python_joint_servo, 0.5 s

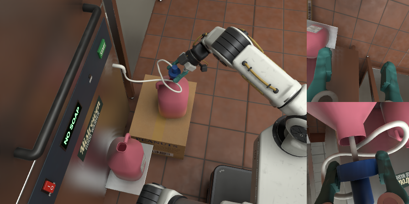R joints 30 73 -30 84 -83 -73 35, 459 -453 370, 65 41 -64, -54 84 0, 51. L joints -17 15 -6 120 2 46 10, 403 106 541, 0 0 -100, 0 100 0, 72. Torso joints 376. Camera 359 184 1329, 14 -45 -88, -98 -22 -4
right.servo_j([0.518, 1.267, -0.527, 1.458, -1.446, -1.269, 0.616])
right.gripper.move(0.051)
left.servo_j([-0.299, 0.253, -0.100, 2.092, 0.035, 0.797, 0.177])
left.gripper.move(0.072)
torso.move(0.376)

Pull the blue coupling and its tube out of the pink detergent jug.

right.servo_j([0.518, 1.290, -0.516, 1.448, -1.431, -1.254, 0.605])
right.gripper.move(0.041)
left.servo_j([-0.299, 0.254, -0.100, 2.092, 0.034, 0.798, 0.178])
